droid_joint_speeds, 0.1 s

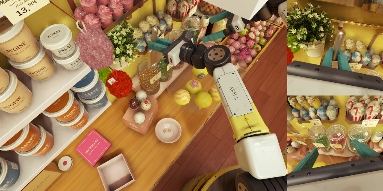R joints 52 15 -13 74 47 67 -79, 511 -639 358, 75 2 -67, 3 -100 0, 110. L joints -61 47 -6 54 -70 43 72, 677 -430 420, 93 -24 -28, -27 -96 -9, 16. Camera 448 10 934, 28 -38 -88, -89 -44 -9

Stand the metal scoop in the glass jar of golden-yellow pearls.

[0.00, 0.00, 0.00, 0.00, 0.00, 0.00, 0.00, 0.00, -0.04, 0.16, -0.30, 0.16, -0.37, -0.32, 0.68, 1.00]
